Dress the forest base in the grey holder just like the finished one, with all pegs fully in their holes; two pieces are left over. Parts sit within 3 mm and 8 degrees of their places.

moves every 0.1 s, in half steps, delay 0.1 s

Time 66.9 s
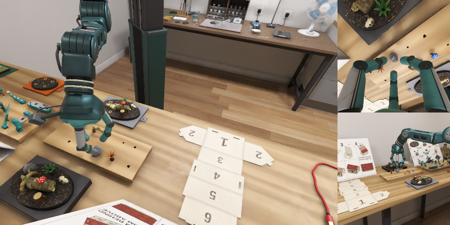C541 R453601332499600499498501600035t500474653i522513653m478513653e443543415

hold
R500508500
R500520500501500499500
R499532499
R499540499
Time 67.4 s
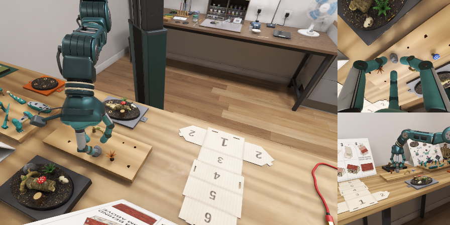C541 R453603332499600499498501600035t500474653i522513653m478513653e443543415

R500536500
R500526500500498497500
hold
R500504500500500500500
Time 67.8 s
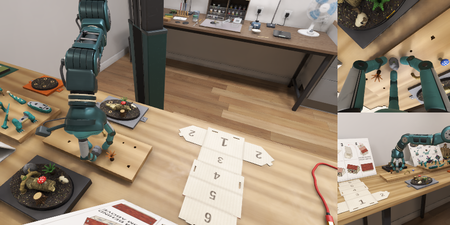C541 R453610332500600500497500600035t500474653i522513653m478513653e442542414

R500500500
Rt500504500i497498500m503498500
Rt500506500i495497500m505497500
Rt500506500
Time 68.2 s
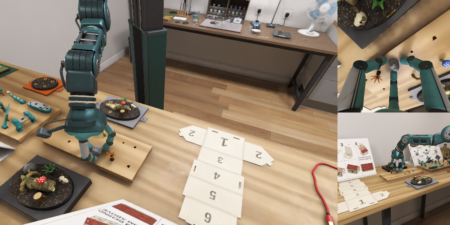C541 R453610332500600500497500600034t500474653i522513653m478513653e442542414

Rt500506499i495497499m505497499
Rt500506499i495497499m505497499
Rt500501500i498499500m501499500
Rt500504498i495497498m505497498
